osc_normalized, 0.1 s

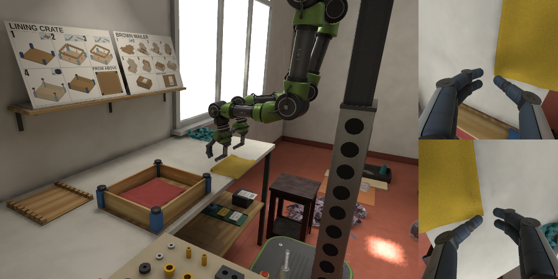R 451 -22 77, 38 1 -93, 93 2 38, 18, tips 0 -18 145, 12 17 147, -12 17 147. L 446 180 76, 37 1 -93, -93 -2 -37, 18, tips 0 18 146, 12 -17 147, -12 -17 147. Base. Camera -158 1223 553, 49 -81 -31, -85 -52 2

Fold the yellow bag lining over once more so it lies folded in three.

[-0.003, 0.001, -0.010, -0.003, 0.021, 0.000, 0.57, 0.000, -0.049, -0.001, 0.000, 0.047, 0.000, 0.000, 0.050, -0.001, -0.003, 0.001, -0.011, -0.003, 0.021, 0.000, 0.58, 0.000, 0.046, 0.001, 0.000, -0.050, 0.001, 0.000, -0.050, 0.000, 0.000, 0.000, 0.000]
